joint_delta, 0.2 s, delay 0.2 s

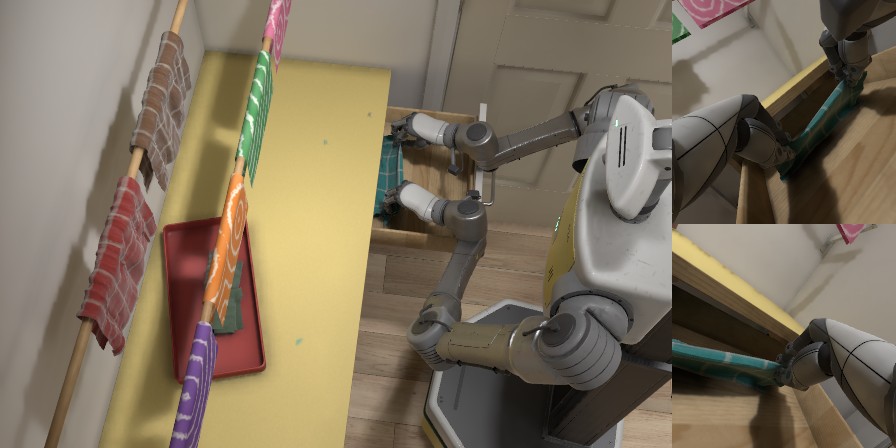R joints -15 45 -27 102 -49 -35 97, 499 -412 703, 49 -11 -86, 84 -19 51, 0, tips 18 45 134, 27 57 137, 7 65 132, -11 57 132. L joints 39 -4 -98 75 -31 -77 104, 470 -236 697, 48 -14 -87, -83 24 -50, 0, tips 17 -40 135, 24 -55 136, 6 -55 137, -11 -51 131. Torso joints 702. Base. Camera 349 765 2441, 13 -46 -88, -96 -27 0

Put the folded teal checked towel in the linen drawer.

R503504498501513499492500t504527487i494479491m500500501r500500500 L497497504498503501492500t504466485i497518493m500512494r500500500 T497 B500500500
